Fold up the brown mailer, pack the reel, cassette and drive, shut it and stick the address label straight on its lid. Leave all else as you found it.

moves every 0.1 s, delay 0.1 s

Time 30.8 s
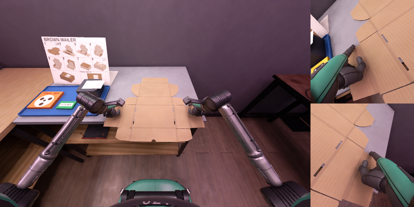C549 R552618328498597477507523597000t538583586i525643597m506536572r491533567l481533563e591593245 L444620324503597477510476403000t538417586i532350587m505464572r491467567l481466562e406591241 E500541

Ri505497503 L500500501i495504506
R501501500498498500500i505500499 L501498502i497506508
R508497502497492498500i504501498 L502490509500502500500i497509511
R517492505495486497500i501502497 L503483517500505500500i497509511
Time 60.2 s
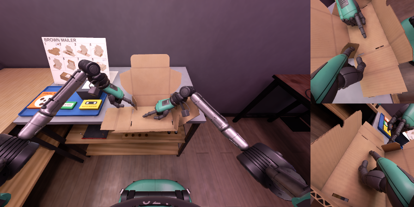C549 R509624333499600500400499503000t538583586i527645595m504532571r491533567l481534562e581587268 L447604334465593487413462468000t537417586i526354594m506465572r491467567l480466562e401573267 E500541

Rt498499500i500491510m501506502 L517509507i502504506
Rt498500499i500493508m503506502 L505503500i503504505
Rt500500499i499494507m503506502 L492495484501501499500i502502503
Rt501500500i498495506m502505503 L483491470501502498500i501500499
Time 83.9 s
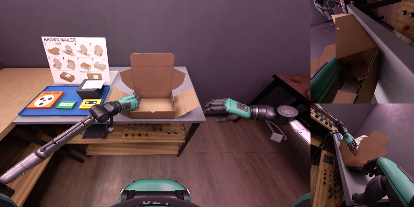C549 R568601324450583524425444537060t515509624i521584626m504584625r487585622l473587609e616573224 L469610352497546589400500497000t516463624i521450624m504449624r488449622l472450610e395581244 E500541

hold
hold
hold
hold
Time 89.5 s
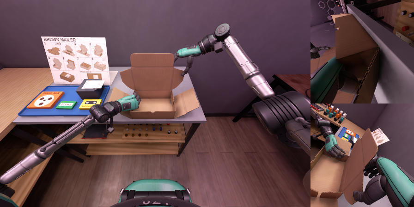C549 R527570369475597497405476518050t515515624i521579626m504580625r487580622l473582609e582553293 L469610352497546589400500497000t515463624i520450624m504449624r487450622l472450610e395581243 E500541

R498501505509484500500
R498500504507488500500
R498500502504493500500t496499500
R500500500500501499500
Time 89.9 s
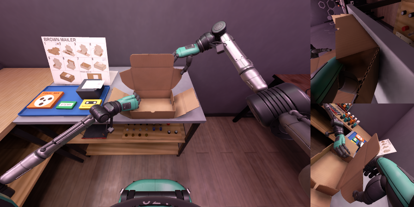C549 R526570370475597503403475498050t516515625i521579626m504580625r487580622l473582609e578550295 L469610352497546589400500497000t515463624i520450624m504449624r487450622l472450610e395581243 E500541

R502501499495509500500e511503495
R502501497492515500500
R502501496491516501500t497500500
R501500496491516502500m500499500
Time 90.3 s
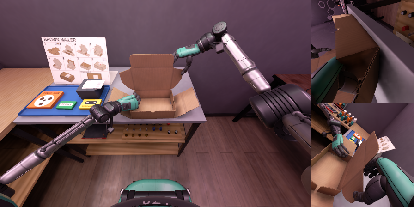C549 R527570369476597500403476509050t514514625i521579626m504580625r487580622l473582609e581551293 L469610352497546589400500497000t515463624i520450624m504449624r487450622l472450610e395581243 E500541

R501500497491516502500
R500500497491516502500t501500499i500501499
R499500496491516503500t502500500i500501500
R499501496491517504500
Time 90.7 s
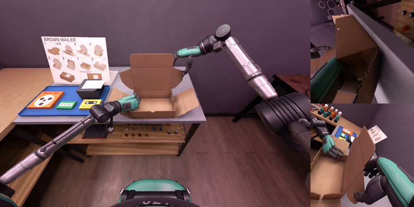C549 R527570367473596493409476534050t512514624i521579625m504579625r487580622l473582609e586555290 L469610352497546589400500497000t515463624i520450624m504449624r487450622l472450610e395581243 E500541

R500501496492517504500t502500500
R502500497494517504500
R504500498496518503500
R506501498497519503500
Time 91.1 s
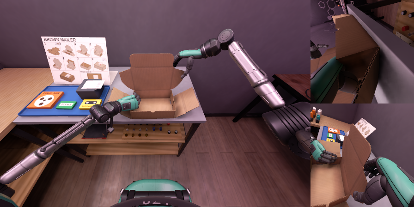C549 R527570366466593490421477557050t515514624i521580626m504579625r487580622l473582609e592559285 L469610352497546589400500497000t515463624i520450624m504449624r487450622l472450610e395581243 E500541

R506501499498519503500
R507501499498518503500
R507500499498518503500
R507500498498518503500
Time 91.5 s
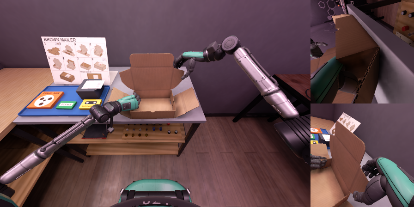C549 R529571365460592497440476577050t515514624i521580626m504579625r487580622l473582609e599562279 L469610352497546589400500497000t515463624i520450624m504449624r487450622l472450610e395581243 E500541

R507500498498519503500
R509501497498519503500
R511501496498518503500e515497485
R516500497498514502500
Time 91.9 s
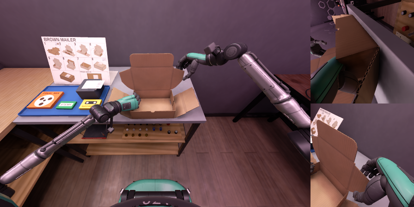C549 R533570364456590506464476590050t515514624i521580626m504579625r487580622l473582609e605563272 L469610352497546589400500497000t515463624i520450624m504449624r487450622l472450610e395581243 E500541

R524499501
R531499506
R533498508500498500500
R526498507 Lt501483494i500511495r500503499
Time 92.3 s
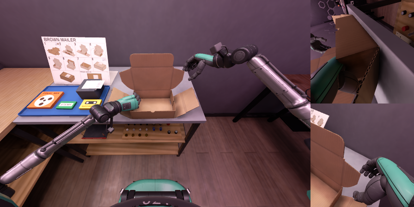C549 R542570365456589510476477594050t515514624i521580626m504579625r487580622l473582609e610561268 L469610352497546589400500497000t515463624i520450624m504449624r487450622l472450610e395581244 E500541

R512499504
hold
Li499509496
hold
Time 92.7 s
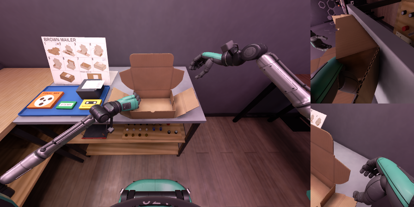C549 R549570366455589510475477594050t515514624i521580626m504579625r487580622l473582609e611560267 L469610352497545589400500497000t515463624i522450624m504449624r487450622l472450610e395581243 E500541

hold
R506501496502493498500t500495500i500505500m500505500r500505500l500504500
R512502492505486496500
R516504489506482496500l500504500
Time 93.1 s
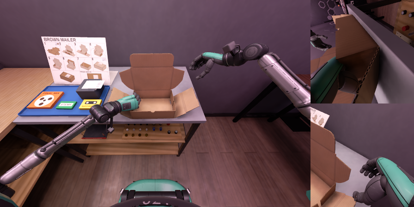C549 R550570365457590509468476592055t515512624i521582626m504581625r487583622l473584610e611560266 L469610352497545589400500497000t515463624i522450624m504449624r487450622l472450610e395581243 E500541

R515504488507482497500i500501500
R514504488507482497500
R514505488507482496500
R514507487507482496500
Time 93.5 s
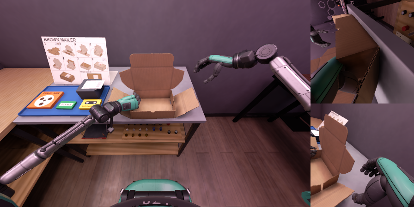C549 R557571359460591507443468575060t515509624i521584626m504584625r487585622l473587610e614560262 L469610352497545589400500497000t515463624i522450624m504449624r487450622l472450610e395581243 E500541

R514508485508483496500
R514509482509483497500
R515512479509483497500
R516517474510484497500
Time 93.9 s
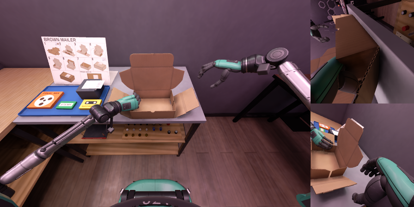C549 R563575353462592509427464558060t515509624i521584626m504584625r487585622l473587610e615561259 L469610352497545589400500497000t515463624i522450624m504449624r487450622l472450610e395581243 E500541

R516523470511486498500e513499470
R514532467511491501500e513500461
R511539467510495505500
R507547471508498510500
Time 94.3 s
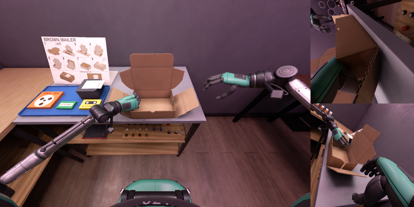C549 R569585341460590517419457539060t515509624i521584626m504584625r487585622l473587610e620561247 L469610352497545589400500497000t515463624i522450624m504449624r487450622l472450610e395581243 E500541

R504549477506500513500
R501534487503500510500
R500514495501500504500
Lt502482493i498510496r501504498
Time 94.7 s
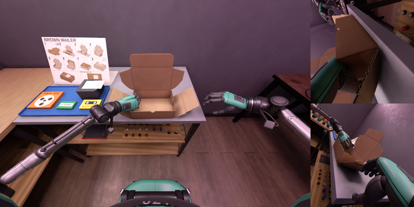C549 R570600333448582524426442534060t515509624i521584626m504584625r487585622l473587610e617570234 L469610352497545589400500497000t515463624i522450624m504449624r487450622l472450610e395581244 E500541

hold
R497502501
R487509502
R475515503
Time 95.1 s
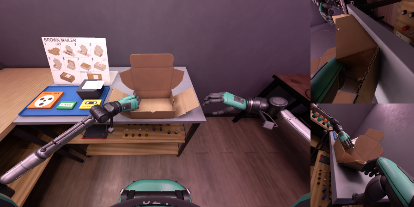C549 R569601333448582524426443534060t515509624i521584626m504584625r487585622l473587610e617571234 L469610352497545589400500497000t515463624i522450625m504449624r487450622l472450610e395581244 E500541

R468507505500499501500e494508508
R468493508501497502500
R471479510502495503500
R473475512502493504500
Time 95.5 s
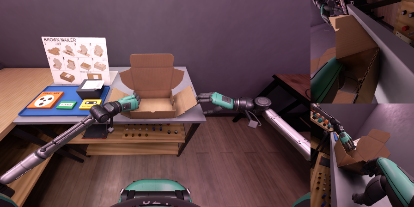C549 R557602335446581523426441532060t515509624i521584626m504584625r487585622l473587610e615574237 L469610352497545589400500497000t515463624i522450625m504449624r487450622l472450610e395581244 E500541

R472477514501489504500
R470484515501485504500
R468491516501484505500
R467496516501485506500m500501500
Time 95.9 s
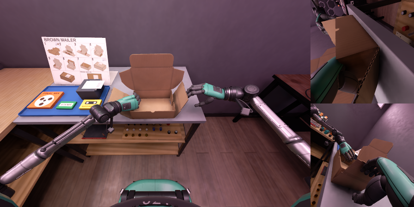C549 R543593341437576512425435516060t515509624i521584626m504584625r487585622l473587610e606578253 L469610352497546589400500497000t515463624i522450625m504449624r487450622l472450610e395581243 E500541

R466501516501486506500
R465504514501488504500 Li498511495m501502499
R464509511501492502500
R465514507500497498500e483502514
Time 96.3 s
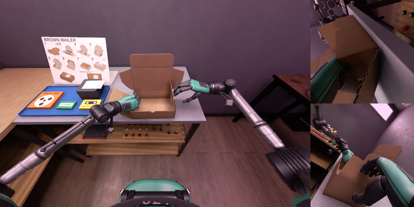C549 R529594346431572502428431502059t515509624i521582626m504585625r487585622l473587610e594580267 L469610352497545589400500497000t516463624i522450625m504449624r487451622l472450610e395581243 E500541

R473516504499500491500
R483516502499501484500
R490515501500501480500i500502499
R493514500500500481500
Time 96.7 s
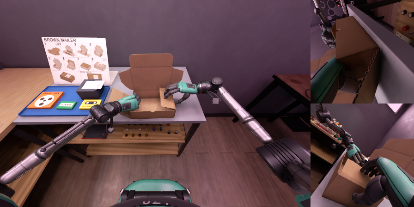C549 R521600347442581501419442502060t515509624i521584626m504584625r487585622l473587610e592579270 L469610352497545589400500497000t516463624i522450625m505449624r487451621l472450610e395581244 E500541

R496509501500500488500i500501500
Ri500500501
Rm500499501
Ri500499500
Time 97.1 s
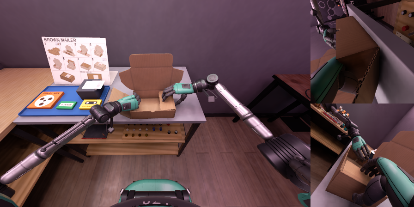C549 R520603347454589501411454502061t515509624i521585626m504585625r487585622l473587610e593577272 L469610352497545589400500497000t516463624i522450625m505449624r487451621l472450610e395581244 E500541

R500501500500500499500t500503500i500498499m500500501r500497500l500498500
R499503500499500495500t500506500i500496500r500495500l500496500
R499506501499500491500i500495500m500500499r500495500
R500507502499500489500t500505500i500499500m500500499r500495500l500497500
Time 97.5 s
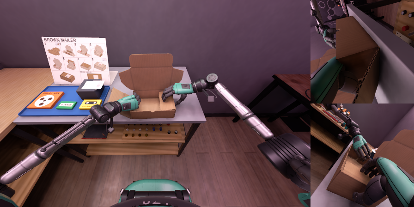C549 R520604347458591501409458502056t515513624i521583625m504586626r487581622l473583610e593576272 L469610352497545589400500497000t516463624i522450625m505449624r487451621l472450610e395581244 E500541

R501507502500500489500t500504500r500495500l500497500
R501507502500500490500t500504500i500501500r500499500l500497500 Li497512494m500501500
R501508501499500490500t500503500l500497500
R501507501499500490500t500503500l500497500
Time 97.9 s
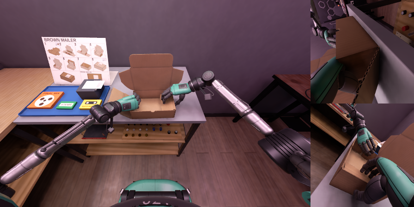C549 R521607347473596501404473502051t515518624i521583625m504585625r487580622l473579610e593574275 L469610352497546589400500497000t515463624i519450625m505449624r487451622l472450610e395581244 E500541

R501506501499501490500t500503500l500497500
R501506501500501491500t500503500r500499500l500497500
R502506501500500492500t500503500l500497500
R502506500499500492500t500503500r500499500l500497500
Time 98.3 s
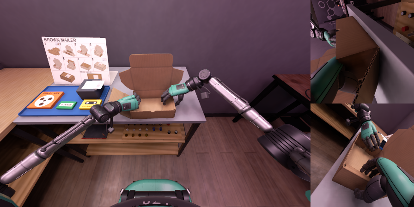C549 R522609347484599501401484503048t515521624i521583625m504585625r487581622l472576610e592572276 L469610352497546589400500497000t515463624i519450624m504449625r487451622l472450610e395581244 E500541

R502506500499500492500r500499500l500497500
R502504500499500493500t499503500l500501500
R502503500499500494500r500499500
R501502500499500494500t500503500
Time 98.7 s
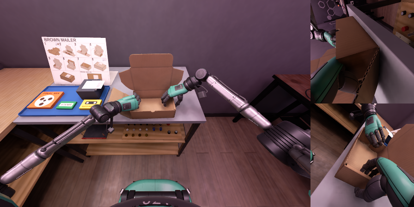C549 R523610347494600500400494503045t515524624i521583625m504585625r487581622l472576610e592571278 L469610352497546589400500497000t515463624i519450624m504449625r487451622l472450610e395581244 E500541

R502502501499500495500r500499500l500501500
R502502501499500495500t500502500r500499500 L500503501503501500500
R502502501500500495500t500502500r500499500
R501501501500500494500t500502500r500499500l500501500
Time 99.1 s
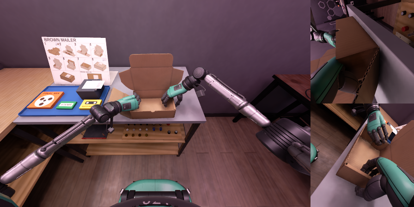C549 R524611347502600500400502503042t515527624i521583625m504585625r487582622l472577610e591569279 L469610352498546589400500498000t515463624i519450624m504449625r487451621l472450610e395581244 E500541

R500500501499500493500t500502500 L499503501i501513494m500502499
R499500501499500492500t500502500r500499500
R499500501500501493500t500502500r500499500l500501500
R500500501500501495500t500502500
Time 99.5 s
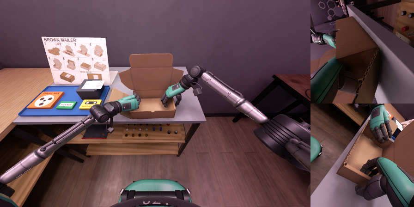C549 R524611347511599500401511502040t515529624i521583625m504585625r487582621l472578610e590568282 L469610352498546589400500498000t515463624i519450625m504449624r487451621l472450610e395581244 E500541

R500501501t500502500r500499500
Rr500499500l500501500
Rt500502500
hold
Rt500500499i500498500m500499500l500501500
Rt500503498i500496500m500498500
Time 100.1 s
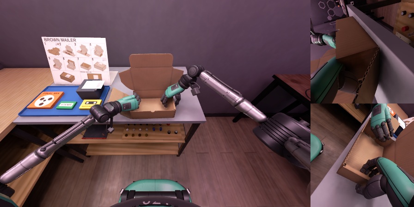C549 R524611347514599500401514503036t516532624i521582625m504585625r487582621l473580610e589567282 L469610352498546589400500498000t515463624i519450625m504449624r487451622l472450610e395581244 E500541

Rt500503499i500496500l500501500
Rl500501500
hold
Ri500497500m500499500l500501500 Lt501483494r501502499
Rl500501500
Rl500501500
Rt500501500i500497500l500501500
Rl500501500
Rm500499500l500501500
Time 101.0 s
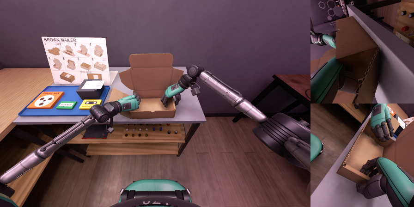C549 R524611347514599500401514503031t516536623i521581625m504583625r487582621l473582610e589567282 L469610352498546589400500498000t515463624i519450625m504449624r487450622l472450610e395581244 E500541

Rl500501500
Ri500497500r500499500l500501500
Rl500501500
Rl500501500
Ri499497500m500499500l500501500
hold
Rl500501500
Rt500501500
Rr500499500l500501500
R500500500
Ri500496500m500499500l500501500
hold
R500500501
Ri500497499r500499500l500501500
hold
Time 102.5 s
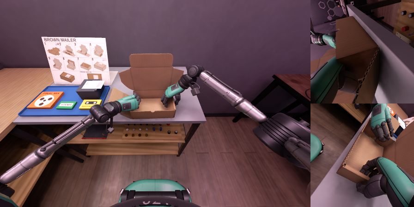C549 R524611347514599499401514503029t516536623i521579626m504582625r487581622l473587610e589567282 L469610352498546589400500498000t515463624i519450624m504449624r487450622l472450610e395581244 E500541

Rt500502499i500496499m500499500
Rt500504499r500499500
Ri500496500m500498500
Rt500505498i500495500r500498500
Rt500507498i500494500m500498500 Li501512494m500503498r500501499
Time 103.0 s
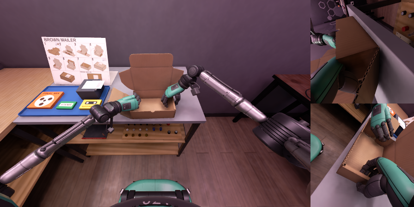C549 R524611347514599500401514503026t516538623i521578625m504580625r487580622l473588609e589567282 L469610352498546589400500498000t515463624i519450624m504449624r487450622l472450610e395581244 E500541

Rt500508497i500494499m500498499r500498500
Rt500508497i500493499m500498499 Li500511495
Rt501510497m500497500r500498500 Li498508496m500502499
Rt501511496i499492499
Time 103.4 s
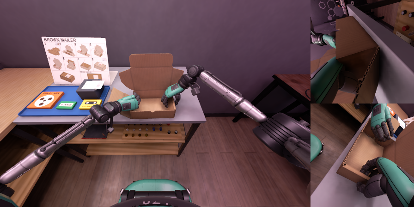C549 R524611347514599500401514503025t516538623i521577625m504579624r487579622l473588609e589567282 L469610352498545589400500498000t516463624i523450624m504450624r487450621l472450610e395581244 E500541

Rt501512496r500497500
Rt501513495i499491499m500497499
Rt501514494i500490498m500496499 Li498510496
Rt501515494r500497499
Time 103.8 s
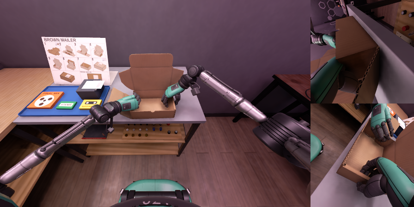C549 R524611347514599500401514503024t516539623i521576625m504579625r487578622l473588609e589567282 L469610352498545589400500498000t516462624i522449625m504449624r487450621l472450610e395581244 E500541

Rt502516493i500489498r500497499
Rt502517493
Rt502518492m500496499
Rt502519492i499488498r500497500
Rt502520491
Rt502521491i500487498m500495499 Li498511495
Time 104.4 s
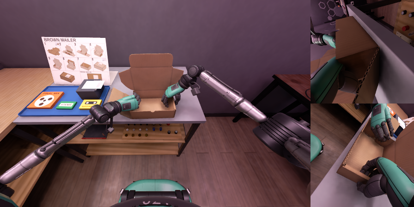C549 R524611347514599500401514503022t516539622i521575625m504578624r487577621l473588610e589567282 L469610352498545589400500498000t516462624i522449625m504449624r487450621l472450610e395581244 E500541

Rt503522490i500487498r501496500l500499500
Rt503523489i500486497
Rt503524488i499486497m500495499r500496499
Rt503525488i499485497r500496499l500499500
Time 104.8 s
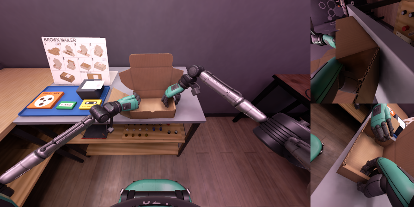C549 R524611347514599500401514503021t516540622i521575625m504577624r488577622l473587610e589567282 L469610352498545589400500498000t516462624i522449625m504449624r487450621l472450610e394581244 E500541

Rm500495499r500496499
hold
hold
hold
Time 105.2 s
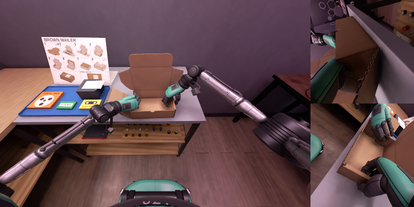C549 R525611347514599500401514503018t516541622i521573625m504575624r488575621l473586610e589567282 L469610352498545589400500498000t516462624i522449625m504449624r487450621l472450610e394581244 E500541

Rt503524488m500496499r500497500
hold
R498499500i500487497m500496499r500497500
Rr500496499
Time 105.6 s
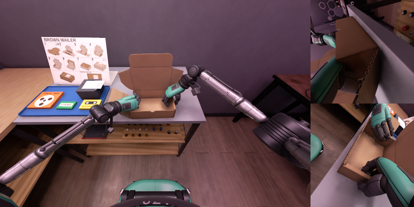C549 R525611347514599500401514503016t516542622i520572625m504574624r487575621l473585610e589567282 L469610352498545589400500498000t516462624i522449625m504449624r487450621l472450610e394580244 E500541

R497498500
Rt503523489
hold
R498499500i500488497m501496499
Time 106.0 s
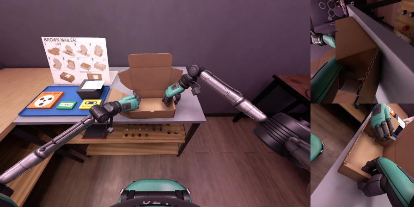C549 R525610347514599499401514503013t516543621i521571625m504573624r487573621l473585610e589567282 L469610352498545589400500498000t516462624i522449625m504449624r487450621l472450610e394580244 E500541

Ri500487497r500497500 Li497512495r501500500
Rr500496500
Rt502520490m500496500 Li498513494
Ri499488497r500496499 Lt501485494i500514493r500502499
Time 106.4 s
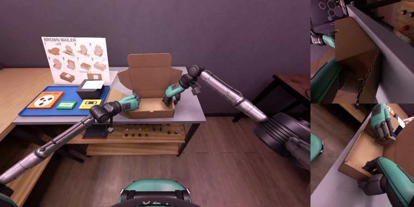C549 R525610347514599499401514503007t517548620i521568625m505571623r487572621l473585610e589567282 L468610352498545589400500498000t515462624i520448625m504449624r488450621l472450610e394580244 E500541

Rr501496499
Rt502518491i499488497m500496499
R498499500i500488497r500497500 Lt500483494i498512495
hold
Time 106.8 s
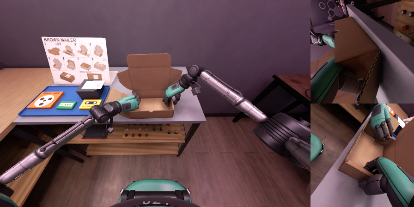C549 R525610347514599499401514503005t516548620i520568624m504570624r488571621l473585610e589567282 L468610352498545589400500498000t516463624i522449625m504450624r488451621l472450610e394580243 E500541

hold
R498499500m500496499r500496499
hold
R498498500
hold
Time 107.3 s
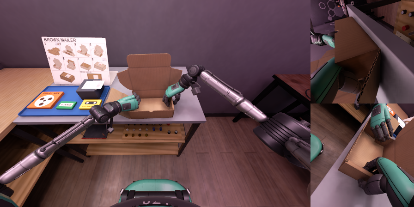C549 R525610347514599499401514503005t516548621i521567625m504569624r487570621l473585610e589567282 L469610352498545590400500498000t516462624i522449625m504450624r488451621l472450610e394581243 E500541

Li497513493
Rt502519491
hold
Lt501484494i501515493
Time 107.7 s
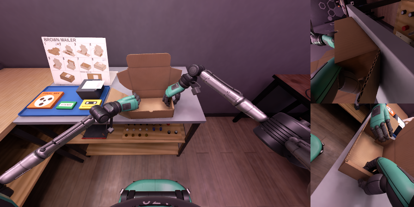C549 R525610347514599499401514503005t516548621i521567625m504569624r487570621l473585610e589567282 L468610352498545589400500498000t515462624i518449624m504450624r488451621l472450610e394580243 E500541

Ri499487496m500495498
hold
Li495510495
Lt499481493i494508496m500500501
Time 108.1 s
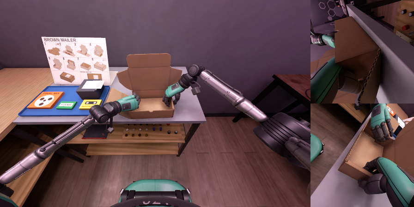C549 R525610347514599499401514503005t516548621i520567625m504569624r487570621l473585610e589567282 L468610352498544590400500498000t517464624i526451624m504451624r488452620l472450610e394581243 E500541

R499498501 Li495510496
Re502497502 Lt500483493i498513494m500501499
hold
hold
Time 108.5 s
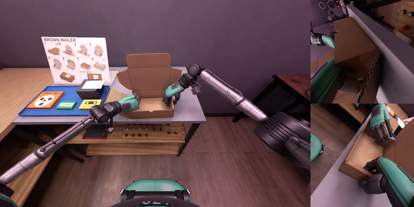C549 R524610347514599499401514503005t516548621i520567625m504569624r487570621l473585610e589566283 L469610352498545589400500498000t515462624i522448625m504449625r488451621l472450610e394581243 E500541

Rm500495498
R499500500t501519491
Lt500489496i497509496m500501500
Lt500497499i499502499m500501500
